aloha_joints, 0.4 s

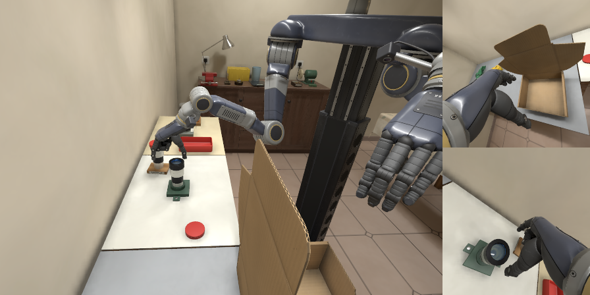R joints -31 32 43 92 -34 -79 15, 554 -261 920, 0 0 -100, 83 -56 0, 65, tips 9 -10 122, 15 97 125, 7 44 74, -10 40 66, -22 39 60. L joints 68 75 -52 109 66 -98 26, 463 323 1145, 0 0 -100, -100 0 0, 96, tips 15 12 123, 21 -106 124, 4 -106 125, -13 -107 122, -28 -104 102. Torso joints 628. Base. Camera 846 393 1342, -56 -68 -47, -79 61 5
[1.192, 1.306, -0.905, 1.908, 1.157, -1.711, 0.450, 1.00, 0.015, 0.012, 0.123, 0.021, -0.106, 0.124, 0.004, -0.106, 0.125, -0.013, -0.107, 0.122, -0.028, -0.104, 0.102, -0.543, 0.562, 0.758, 1.603, -0.585, -1.372, 0.257, 0.68, 0.009, -0.010, 0.122, 0.015, 0.097, 0.125, 0.007, 0.044, 0.074, -0.010, 0.040, 0.066, -0.022, 0.039, 0.060, 0.628, 0.000, 0.000, 0.000]

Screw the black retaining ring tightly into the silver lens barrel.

[1.192, 1.306, -0.906, 1.907, 1.156, -1.711, 0.450, 1.00, 0.015, 0.012, 0.123, 0.021, -0.106, 0.124, 0.004, -0.106, 0.125, -0.013, -0.107, 0.122, -0.028, -0.104, 0.102, -0.573, 0.528, 0.761, 1.646, -0.577, -1.395, 0.271, 0.62, 0.015, -0.004, 0.124, 0.015, 0.096, 0.125, 0.007, 0.044, 0.074, -0.010, 0.040, 0.066, -0.021, 0.039, 0.060, 0.628, 0.000, 0.000, 0.000]
